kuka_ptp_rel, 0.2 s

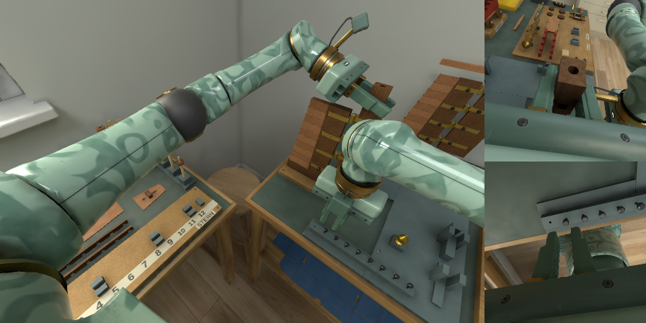R joints 89 16 -82 97 120 -117 -49, 472 -23 72, -5 1 -100, -21 -98 0, 16. L joints 91 12 -57 51 -80 93 -97, 619 -30 276, -20 -93 -32, -98 21 0, 22. Torso joints 235. Base. Camera 183 39 483, 61 34 -71, 48 -88 0

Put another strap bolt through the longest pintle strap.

R: PTP_REL {A1 -1.61, A2 0.23, A3 0.21, A4 -1.19, A5 0.21, A6 0.58, A7 -1.89}
L: GRIP(19.9)
